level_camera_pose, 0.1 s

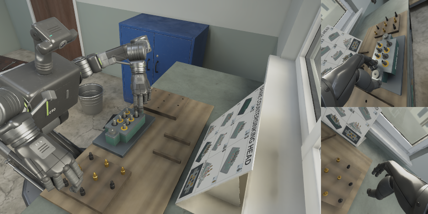R -210 468 315, 0 100 0, 90 0 -43, 47, tips 15 16 124, 24 78 126, 7 77 126, -10 40 66, -21 39 60. L -72 545 731, 0 100 1, -22 -1 98, 39, tips 15 -20 124, 24 -73 125, 6 -74 125, -10 -40 66, -22 -40 59. Base. Camera 633, 3 60 80, 100 -5 0
R447617329500600500590500457047t500500500i500500500m500500500r500500500l500500500 L482636433500600501478499598039t500500500i500500500m500500500r500500500l500500500 B500500500

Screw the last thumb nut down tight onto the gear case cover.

Rr500500499 L482636433500600500436499576039t501500500m500501500l501501501
